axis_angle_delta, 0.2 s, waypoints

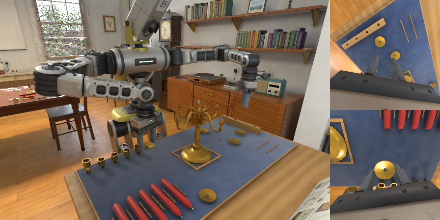R 371 -153 937, 0 0 -100, 27 -96 0, 53. L 424 377 1014, 0 0 -100, 77 -63 0, 33. Base. Camera 941 -453 1316, -78 52 -35, 56 83 -1

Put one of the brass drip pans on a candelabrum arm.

right position: 0.8 1.7 5.4; rotation: 0.15 -0.08 0.99 3.0; gripper: 4.3
left position: 0.0 0.0 0.0
base: 0.0 0.0 0.0
